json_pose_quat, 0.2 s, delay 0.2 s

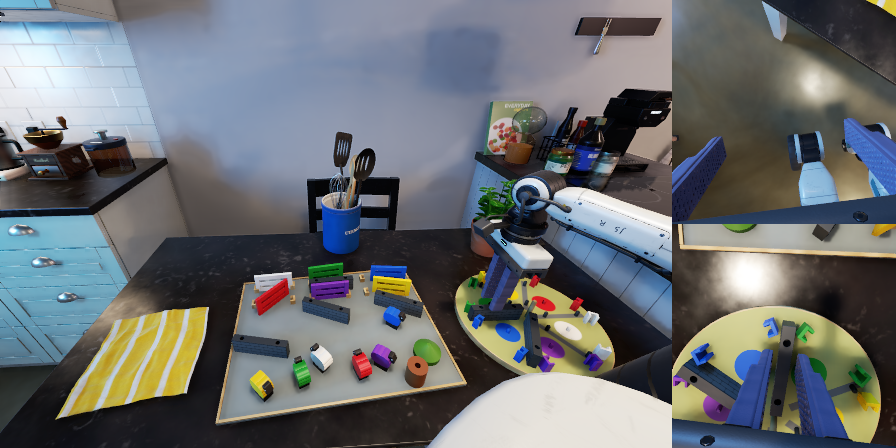R 225 -601 78, 1 0 -100, 77 -64 1, 25. L 396 194 200, 0 0 -100, 0 -100 0, 128. Base. Head -42 31. Camera 137 -60 525, 64 -57 -51, -67 -74 0
{"right": {"position": [0.225, -0.601, 0.078], "rotation": [0.003, 0.906, 0.423, 0.002], "gripper": 0.025}, "left": {"position": [0.396, 0.194, 0.200], "rotation": [0.000, 1.000, 0.000, 0.000], "gripper": 0.128}, "base": [0.000, 0.000, 0.000], "head": [-0.734, 0.540]}

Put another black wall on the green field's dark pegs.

{"right": {"position": [0.273, -0.528, 0.094], "rotation": [0.001, 0.912, 0.411, 0.000], "gripper": 0.031}}
